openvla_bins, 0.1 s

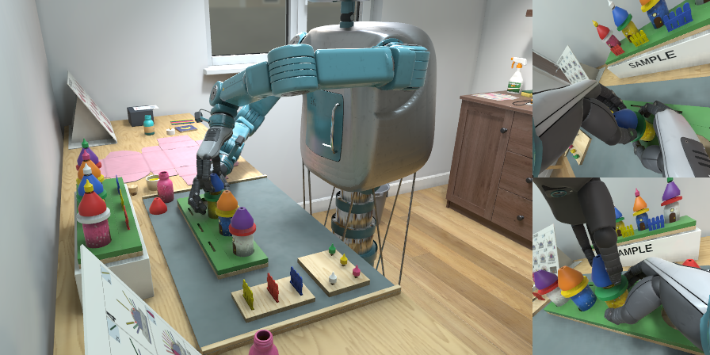R -130 70 1057, 35 76 -55, -92 16 -37, 50, tips 15 14 124, 21 79 126, 4 79 125. L -134 14 1032, 6 94 34, 29 -35 89, 40, tips 16 -18 124, 21 -72 125, 4 -74 125. Base. Camera 520, -1 -93 -37

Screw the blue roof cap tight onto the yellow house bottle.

128 128 128 128 128 128 132 128 128 128 128 128 128 128 128 128 129 128 128 128 128 128 67 128 128 128 128 127 128 128 128 128 128 128 128
